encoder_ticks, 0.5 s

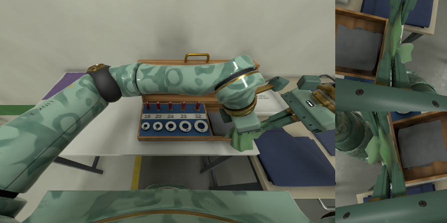R joints 101 95 -88 132 -94 93 -83, 319 -314 167, 0 44 -90, 100 0 0, 5. L joints 89 -11 -82 97 -130 82 -7, 317 -238 165, 0 -55 -84, -100 1 0, 4. Torso joints 313. Base. Head 0 54. Camera 148 0 479, 58 0 -81, 0 -100 0
3192,3130,1050,3549,981,3109,1108,5,3061,1927,1119,3150,566,2978,1967,4,313,0,0,2048,2049,2667

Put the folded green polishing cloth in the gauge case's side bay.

3163,3142,1026,3559,972,3062,1109,5,3036,1929,1094,3157,545,2958,1982,6,313,0,0,2048,2050,2667
